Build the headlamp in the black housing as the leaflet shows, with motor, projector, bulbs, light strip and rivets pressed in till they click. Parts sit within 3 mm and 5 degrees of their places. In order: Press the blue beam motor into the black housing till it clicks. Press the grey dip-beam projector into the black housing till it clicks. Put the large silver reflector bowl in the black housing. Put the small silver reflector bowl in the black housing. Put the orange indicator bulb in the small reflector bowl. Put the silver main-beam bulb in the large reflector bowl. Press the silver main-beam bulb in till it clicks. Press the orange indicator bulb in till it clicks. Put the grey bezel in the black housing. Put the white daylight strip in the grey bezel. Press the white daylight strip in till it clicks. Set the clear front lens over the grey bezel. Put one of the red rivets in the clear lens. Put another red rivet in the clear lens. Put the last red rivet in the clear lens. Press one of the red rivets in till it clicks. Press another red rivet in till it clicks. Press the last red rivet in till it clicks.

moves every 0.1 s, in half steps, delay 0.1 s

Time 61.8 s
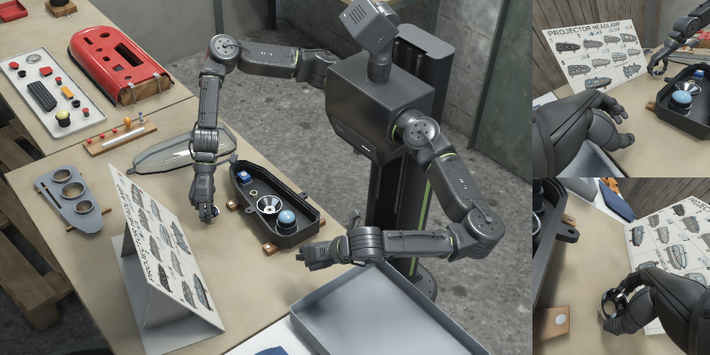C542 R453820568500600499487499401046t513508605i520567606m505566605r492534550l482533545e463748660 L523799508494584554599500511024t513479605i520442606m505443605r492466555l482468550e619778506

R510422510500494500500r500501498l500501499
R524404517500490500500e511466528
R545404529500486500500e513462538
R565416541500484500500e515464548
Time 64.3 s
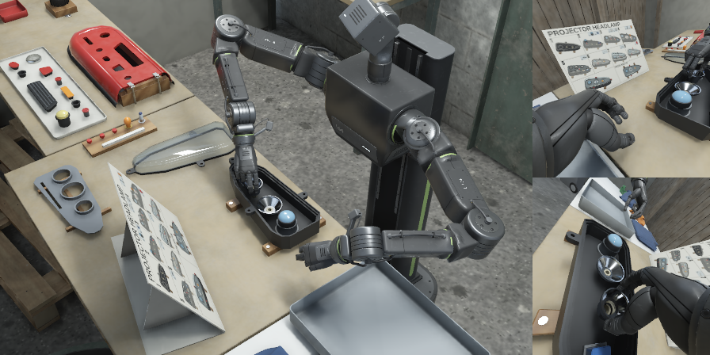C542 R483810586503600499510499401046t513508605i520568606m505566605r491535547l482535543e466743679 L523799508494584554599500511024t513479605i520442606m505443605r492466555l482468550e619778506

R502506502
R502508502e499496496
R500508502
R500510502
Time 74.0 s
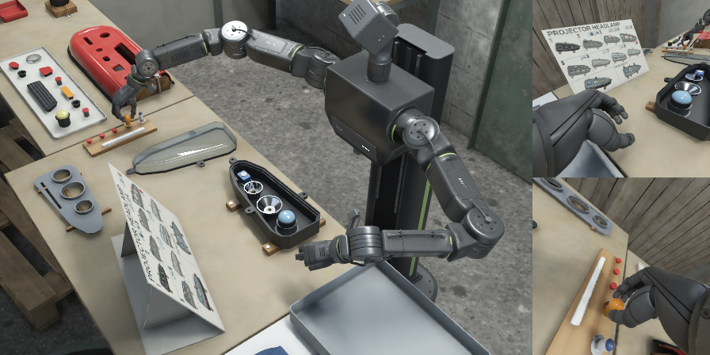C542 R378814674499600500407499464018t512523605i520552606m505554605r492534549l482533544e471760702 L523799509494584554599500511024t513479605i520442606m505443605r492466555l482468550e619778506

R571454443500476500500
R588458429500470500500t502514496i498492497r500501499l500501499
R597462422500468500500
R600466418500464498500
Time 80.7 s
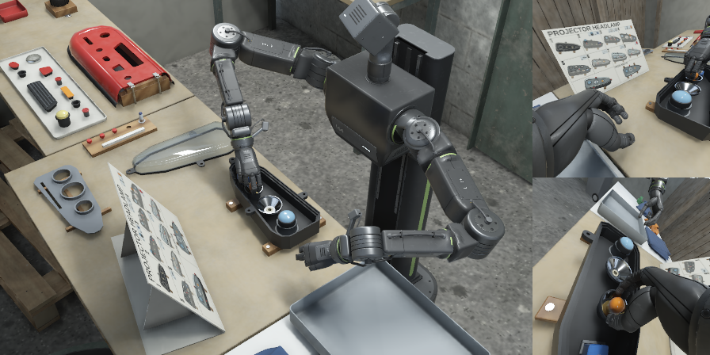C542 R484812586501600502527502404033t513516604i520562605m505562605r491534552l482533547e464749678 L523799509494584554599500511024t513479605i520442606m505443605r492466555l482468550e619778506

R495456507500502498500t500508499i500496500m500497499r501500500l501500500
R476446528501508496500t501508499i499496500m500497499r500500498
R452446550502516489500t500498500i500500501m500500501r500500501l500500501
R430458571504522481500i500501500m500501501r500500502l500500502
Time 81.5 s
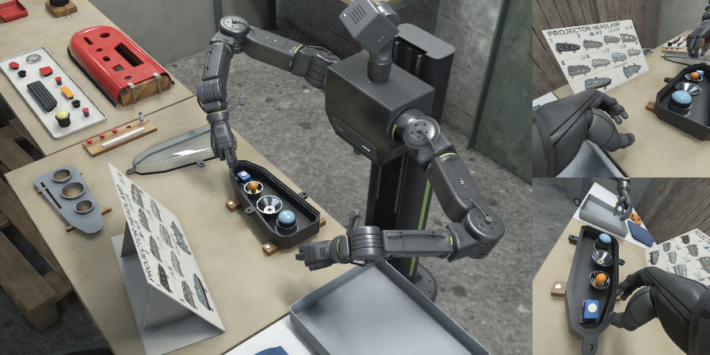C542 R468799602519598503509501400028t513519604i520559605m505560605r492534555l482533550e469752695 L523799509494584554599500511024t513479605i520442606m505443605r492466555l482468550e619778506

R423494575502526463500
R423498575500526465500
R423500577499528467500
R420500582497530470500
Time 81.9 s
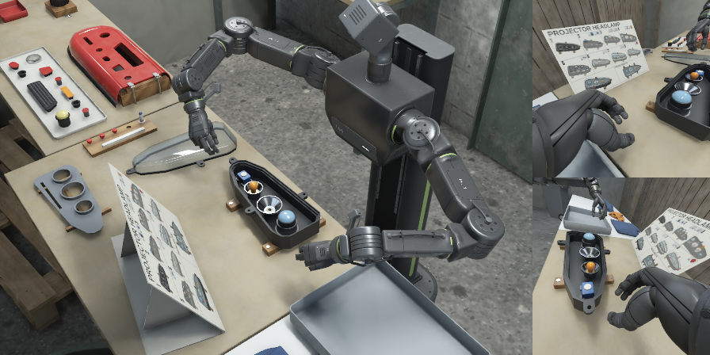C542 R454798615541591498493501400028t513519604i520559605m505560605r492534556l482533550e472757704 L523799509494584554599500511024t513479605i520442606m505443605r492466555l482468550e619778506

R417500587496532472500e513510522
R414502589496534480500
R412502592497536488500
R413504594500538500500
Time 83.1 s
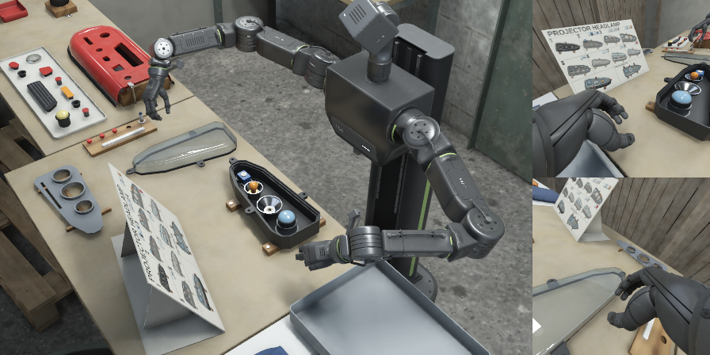C542 R410801660525595481437501422028t513519604i520559605m505560605r492534556l482533550e480763715 L523799509494584554599500511024t513479605i520442606m505443605r492466555l482468550e619778506

R428516572525526529500
R425522575524526525500e491492486
R427528574523524521500e481490480
R436532562518520516500
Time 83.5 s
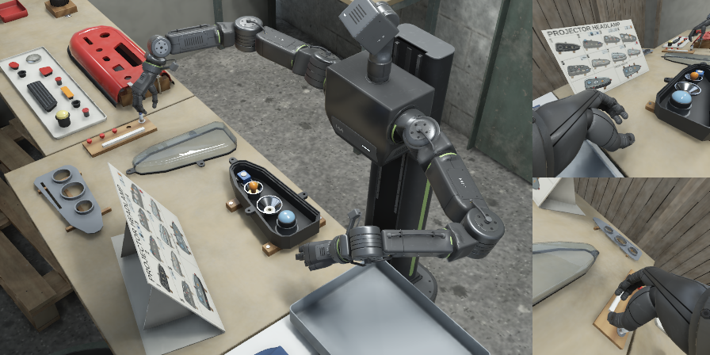C542 R396805673508599492426501433028t513519604i520559605m505560605r492534556l482533550e480763715 L523799509494584554599500511024t513479605i520442606m505443605r492466555l482468550e619778506

R453534548513516511500
R471530527508510506500
R487520513505506505500
R495512503
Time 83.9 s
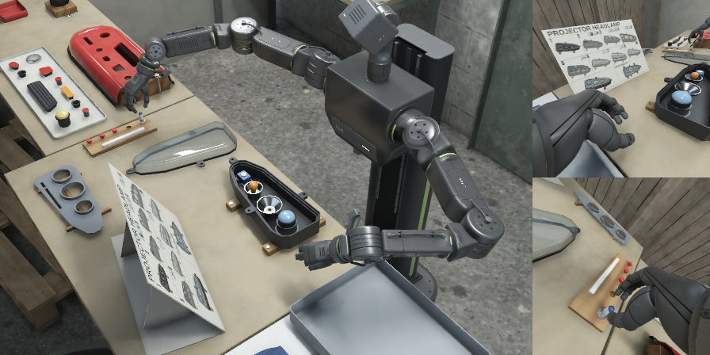C542 R387811681502600499420501440028t513519604i520559605m505560605r492534556l482533550e477762712 L523799509494584554599500511024t513479605i520442606m505443605r492466555l482468550e619778506

R500506500500502502500
R502504500
hold
hold
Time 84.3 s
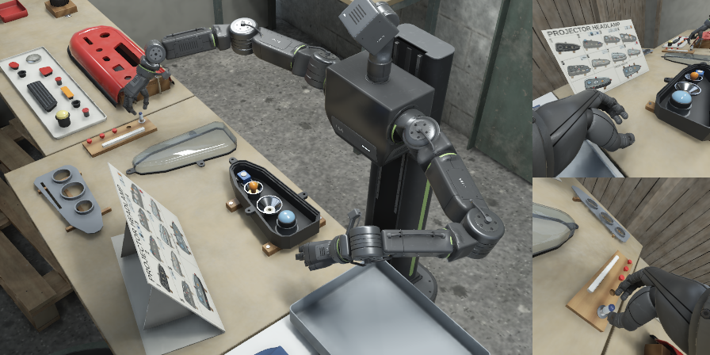C542 R387812682501600499419500441028t513519604i520559605m505560605r492534556l482533550e477763711 L523799509494584554599500511024t513479605i520442606m505443605r492466555l482468550e619778506

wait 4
R504496499
hold
hold
hold
R504512501500500502500
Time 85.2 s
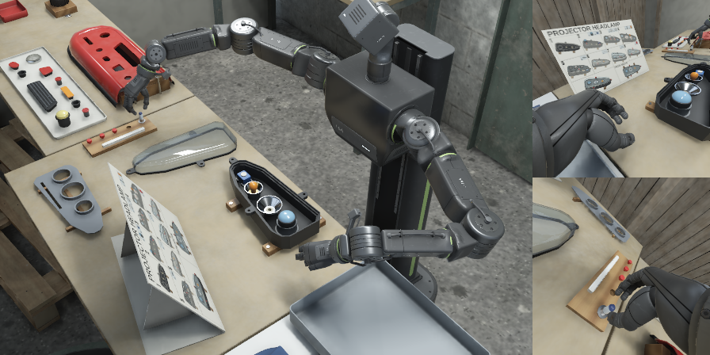C542 R387812682501600499419500441028t513519604i520559605m505560605r492534556l482533550e477763712 L523799509494584554599500511024t513479605i520442606m505443605r492466555l482468550e619778506

R505524503
R505526503
R502520502t500502500i500498500m500497500
R502512500t500504500i500496500m500495500
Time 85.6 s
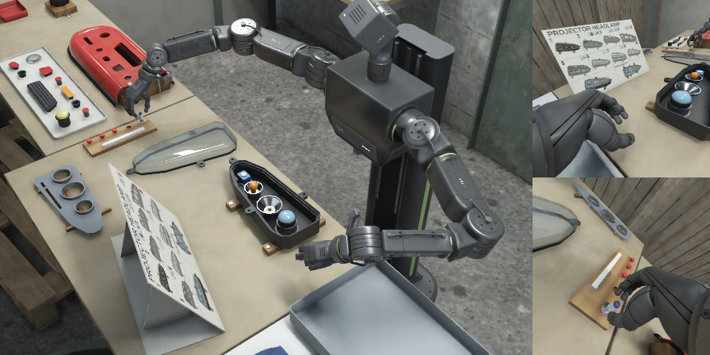C542 R387816682500600500419500441028t513519604i520559605m505560605r492534556l482533550e477764712 L523799509494584554599500511024t513479605i520442606m505443605r492466555l482468550e619778506

R502506500m500495500
Rt500504500i500496500m500495500
Rt500503500i500496500m500495500
Rt500503500i500496500m500495500
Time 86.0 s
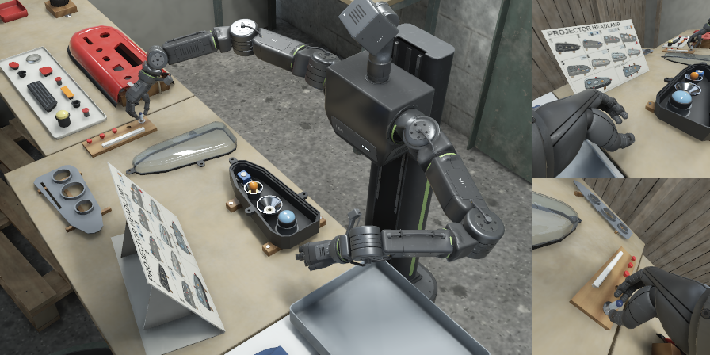C542 R387817682500600500419500441018t513523604i520555605m505554605r492534556l482533550e477764712 L523799509494584554599500511024t513479605i520442606m505443605r492466555l482468550e619778506

Rt500503500i500496500m500495500
Rt500503500i500496500m500495500
Rt500503500i500496500m500495500
Rt500504500i500496500m500495500
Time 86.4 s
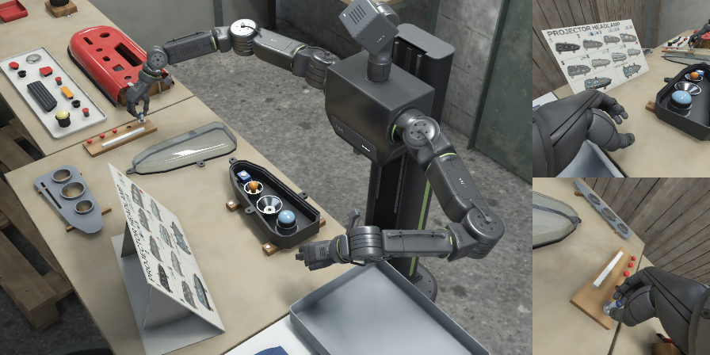C542 R387817682500600500419500441010t513526604i520550605m505548606r492534556l482533550e477764712 L523799509494584554599500511024t513479605i520442606m505443605r492466555l482468550e619778506

Rt499500500i500495500m500498499
Rt499499500i500495500m500500499
Rt500501500i500497500m500498499
Rt501507498i500500499m500496499r500500499l500500499
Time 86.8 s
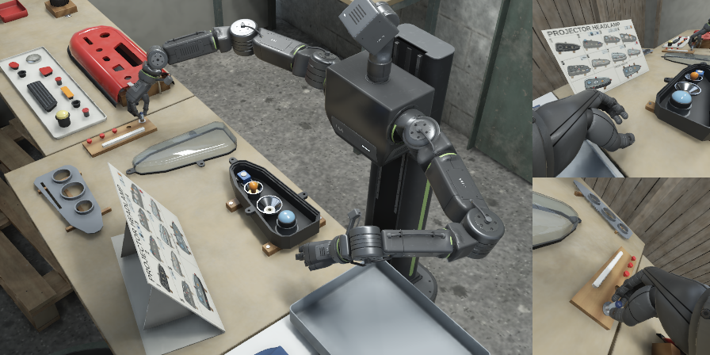C542 R387817682500600500419500441008t512525605i520546606m505546605r492534556l482533550e477764712 L523799509494584554599500511024t513479605i520442606m505443605r492466555l482468550e619778506

Rt501512497i499499499m500494498r500500497l500500498
Rl501500498
Ri499496499l501500498
Ri499495498r500500498l501501498
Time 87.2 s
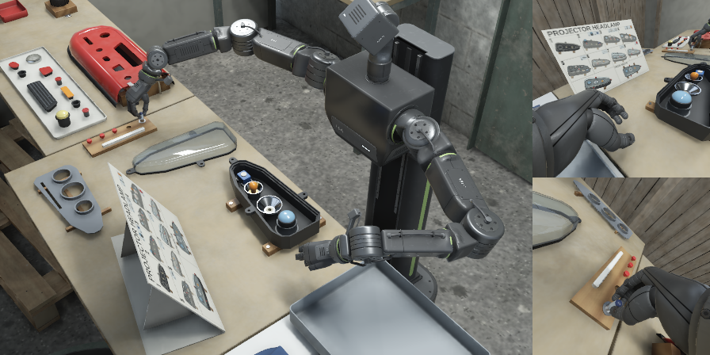C542 R387817682500600500419500441006t513528604i520547606m506546606r492534553l482533548e477764712 L523799509494584554599500511024t513479605i520442606m505443605r492466555l482468550e619778506

Rm499494497r500500498
R502488500r500500498l500500498
R504476499r500500498l500500498
R511464493500498502500r500500498
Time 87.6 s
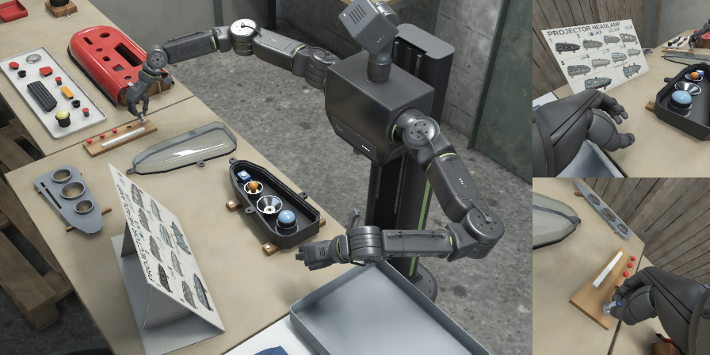C542 R387817682500600500419500441005t513528604i520546605m505545605r492534551l482533546e477764712 L523799509494584554599500511024t513479605i520442606m505443605r492466555l482468550e619778506

R520458481500496502500r500500498l500500498
R540456460500490500500r500501498
R560456439500486500500
R577460423500482500500t501511497i499495498m499493497l500501499
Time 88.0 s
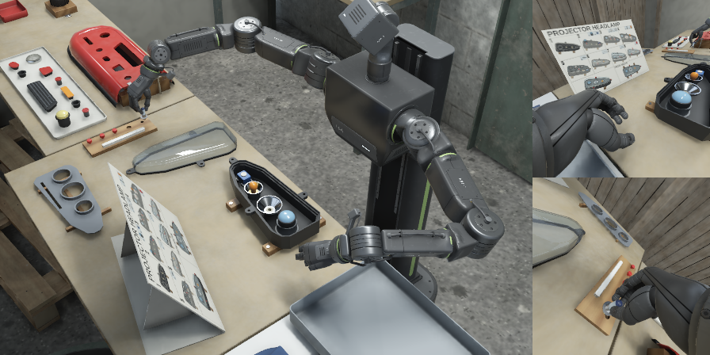C542 R392810677499600500422499438005t513528604i520546605m505545605r492534549l482533544e479763714 L523799509494584554599500511024t513479605i520442606m505443605r492466555l482468550e619778506

R585466413500480500500t501512496r500501499
R588470410498478498500
R590474408498478498500l500501499
R590476408498476498500r499501499
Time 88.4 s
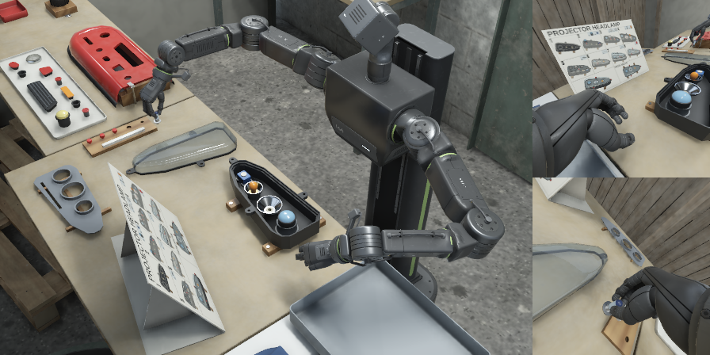C542 R406804662499600500430499429004t513529604i520547605m504544605r492535548l482534543e484765720 L523799509494584554599500511024t513479605i520442606m505443605r492466555l482468550e619778506

R590478408500474498500
R590480408500474498500
R590482408500472498500
R592482407500472498500
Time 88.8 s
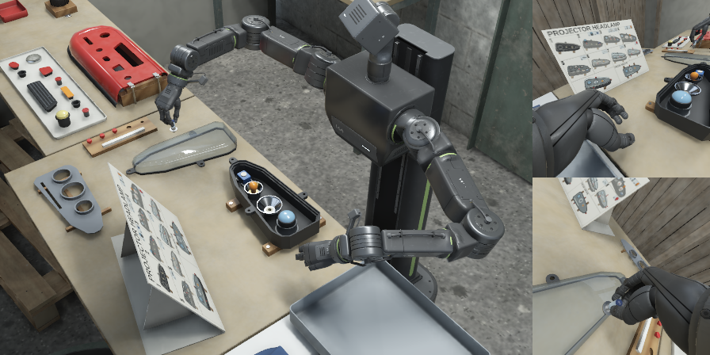C542 R422800646499600500441499419004t514529604i520547605m504544605r491536547l482535543e485765720 L523799509494584554599500511024t513479605i520442606m505443605r492466555l482468550e619778506

R592484407500472498500t500511497i498493498e481480480 Le498500498
R591484405500472498500e475474473
R589486406498472498500e472470467
R592488407500470498500
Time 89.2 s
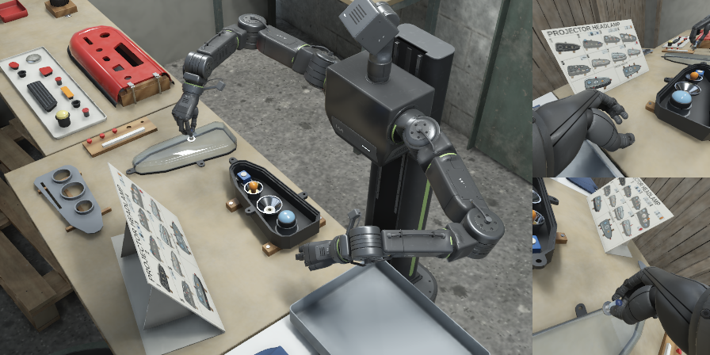C542 R438797629499600500456500410004t513529604i520547606m504544605r491536547l482535543e482762717 L523799509494584554599500511024t513479605i520442606m505443605r492466555l482468550e619778506

R592488407500470498500
R592488407500472498500
R592490407498472498500
R592492407498472498500e464460430
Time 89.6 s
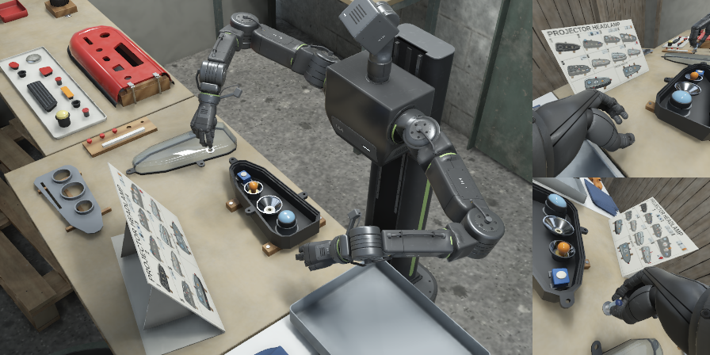C542 R454795612499600500472500404004t513529604i520547606m504544605r491536547l482535543e476756709 L523799509494584554599500511024t513479605i520442606m505443605r492466555l482468550e619778506

R591492405498472498500
R590492408500474498500
R592496407500474498500t499511496
R592498407500476498500
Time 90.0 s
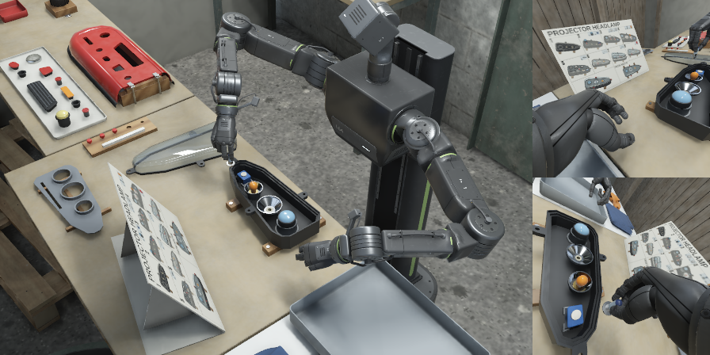C542 R470794596499600500488500401004t513529604i520547606m504544605r491536547l482535543e470749696 L523799509494584554599500511024t513479605i520442606m505443605r492466555l482468550e619778506

R592502407498476498500e478466392
R592506407498478498500
R588512410498480500500
R576526421500482500500
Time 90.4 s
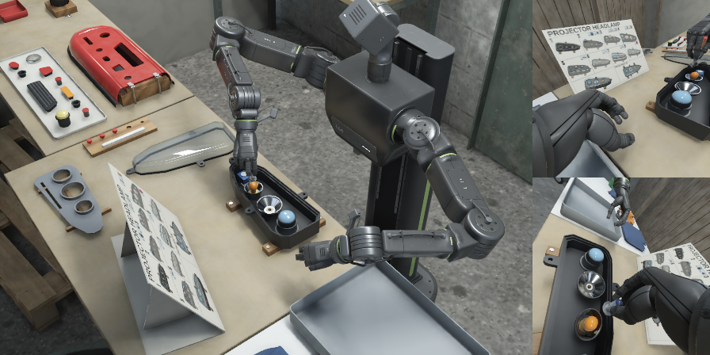C542 R486794579500600500502500400004t513529604i520547606m504544605r491536547l482535543e465743677 L523799508494584554599500511024t513479605i520442606m505443605r492466555l482468550e619778506

R561540437500486498500
R539552462498490498500e495514442
R517554486498496498500
R506546499
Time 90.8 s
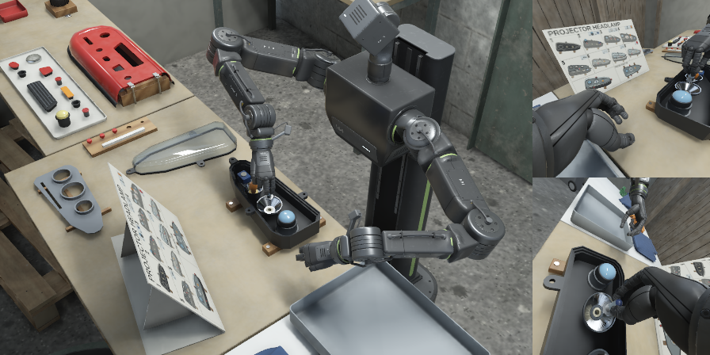C542 R496802569500600500510500401004t513529604i520547606m504544605r491536547l482535543e464743661 L523799508494584554599500511024t513479605i520442606m505443605r492466555l482468550e619778506

R502532502
R500520502
R500510502
hold
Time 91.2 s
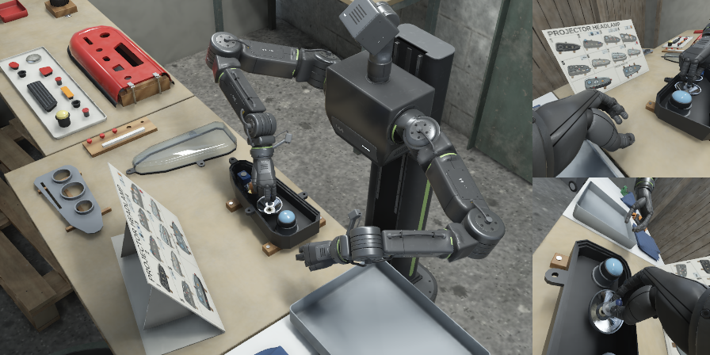C542 R496807568500600500510500401004t513529604i520547606m504544605r491536547l482535543e464746659 L523799508494584554599500511024t513479605i520442606m505443605r492466555l482468550e619778506

hold
R500500502
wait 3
Rt499510497i498492497
R499500506
hold
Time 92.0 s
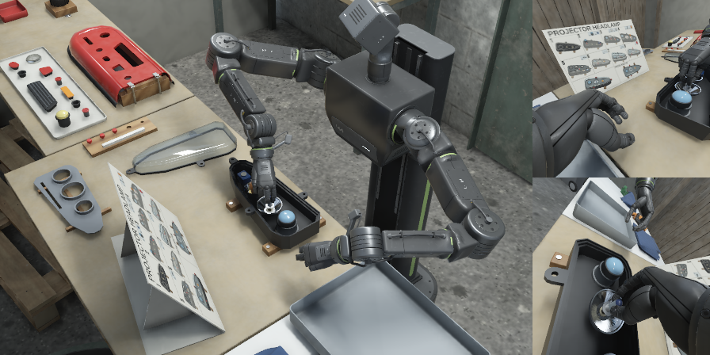C542 R496808568500600500510500401004t513529604i520547606m504544605r491536547l482535543e463746659 L523799508494584554599500511024t513479605i520442606m505443605r492466555l482468550e619778506

hold
hold
hold
R500502502
R498504500
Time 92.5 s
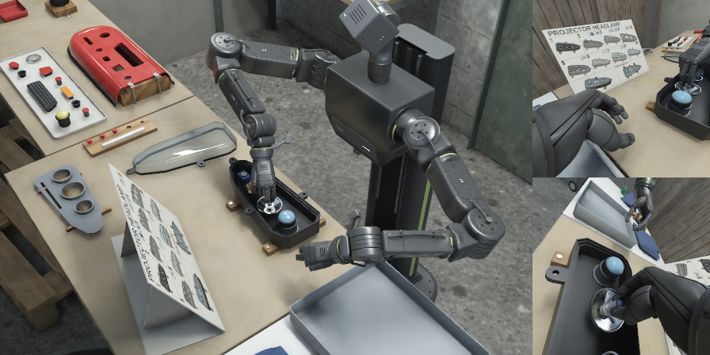C542 R496808569500600500510500401004t512529604i519546606m504544605r491536547l482535543e463746659 L523799508494584554599500511024t513479605i520442606m505443605r492466555l482468550e619778506

R498506500498500498500
R500506502
R500506502
R500508502
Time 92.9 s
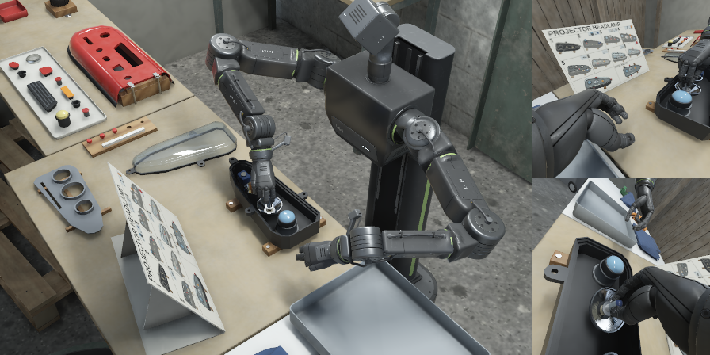C542 R495809569501600499510499401004t512529604i519546606m504544605r491536547l482535543e463747659 L523799508494584554599500511024t513479605i520442606m505443605r492466555l482468550e619778506

R500508502
R501510504
R501510504
R501508504
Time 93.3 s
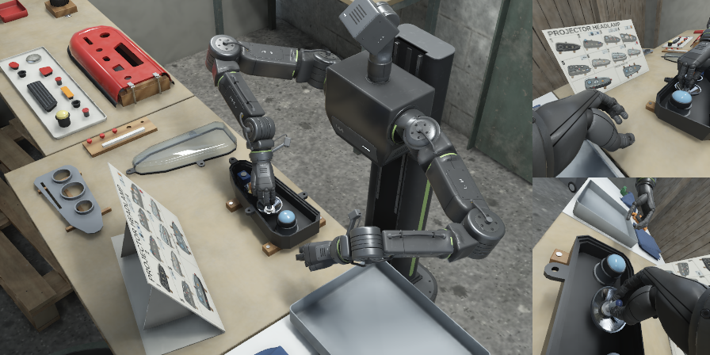C542 R495811568501600499510499401004t512529604i519546606m504544605r491536547l482535543e463748659 L523799508494584554599500511024t513479605i520442606m505443605r492466555l482468550e619778506

R500504502
R500502502
hold
hold
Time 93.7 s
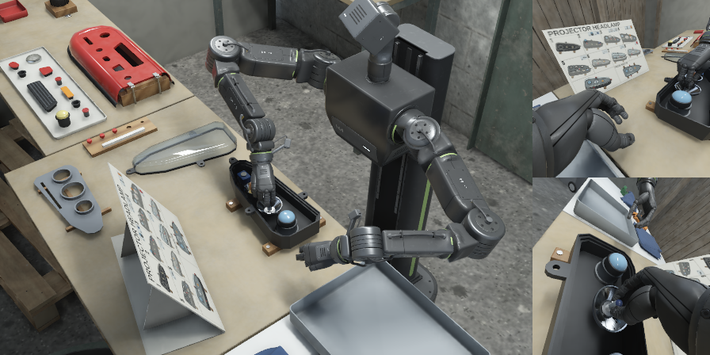C542 R496812568501600499510499401004t512529604i519546606m504544605r491536547l482535543e463749659 L523799508494584554599500511024t513479605i520442606m505443605r492466555l482468550e619778506

Rt499505499i499496499m500497499
Rt499500500i500500501m500499500
Rt500499500i500501500m500501500
Rt500499500i500502500m500502500
Rt500498500i500502499m500503500
Rt500497500i500503500m500503500
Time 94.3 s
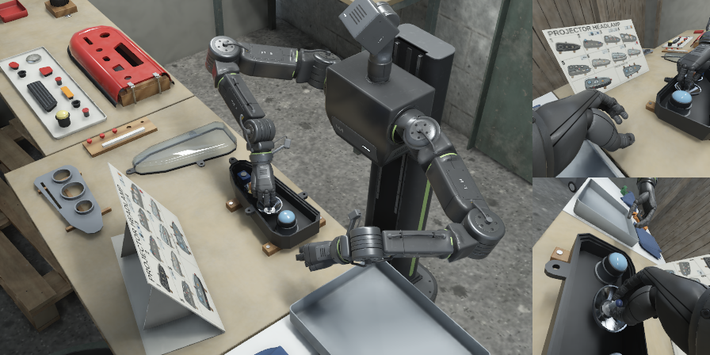C542 R495812568501600499510499401008t512527605i520548606m504545605r491536547l482535543e463749659 L523799508494584554599500511024t513479605i520442606m505443605r492466555l482468550e619778506

Rt500493500i500509499m500511500r500498502l500499503
Rt500496500i500508500r501498503
Rt500498500i500505500m501508500r500498505l501498505
Rl500500503
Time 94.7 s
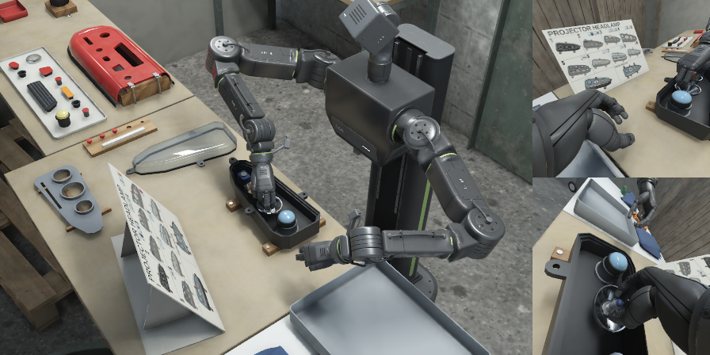C542 R495812569501600499510499401022t512521605i520556605m504555605r492534549l481534545e463749659 L523799508494584554599500511024t513479605i520442606m505443605r492466555l482468550e619778506

R501498504r500500502
R501498506r500500502l500500501
R501488506l500500501
R501468506r500500502
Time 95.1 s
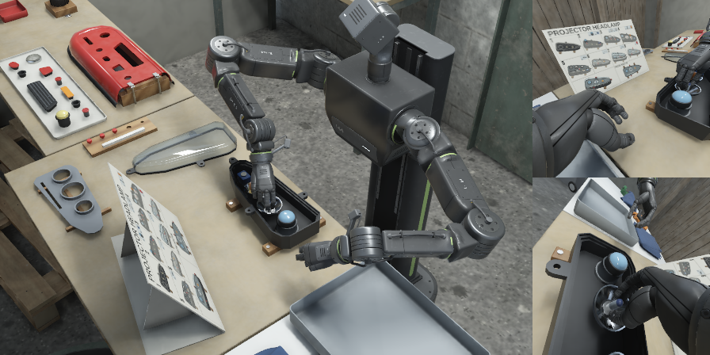C542 R495812569501600499510499401022t512522605i520556606m505557605r491534553l481534548e463749659 L523799508494584554599500511024t513479605i520442606m505443605r492466555l482468550e619778506

R499452506493500497500r500500502l501500501
R499446506482500494500e504488534
R499450506472502492500
R497456507467502489500r500500501l500500501
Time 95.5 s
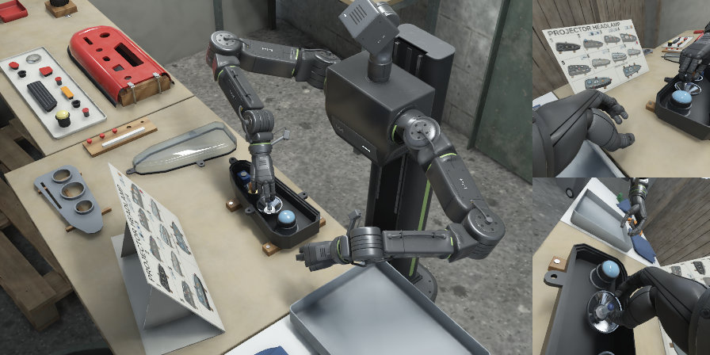C542 R495804569503600492510492401022t512522605i520556606m505557605r491534555l482534549e463747663 L523799508494584554599500511024t513479605i520442606m505443605r492466555l482468550e619778506

R497468507467500489500
R497480505473500492500l500499501
R498492502480500494500
R500500502489500496500
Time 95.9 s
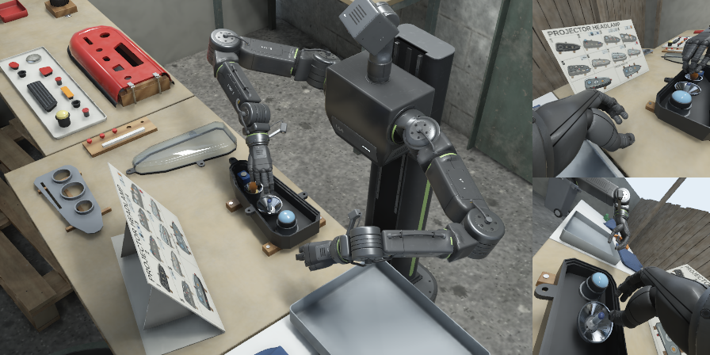C542 R495798569508596474509473404022t512522605i520556606m505557605r492534555l482533550e463750672 L523799509494584554599500511024t513479605i520442606m505443605r492466555l482468550e619778506

R500502502493500497500
R500502502496500499500
hold
hold
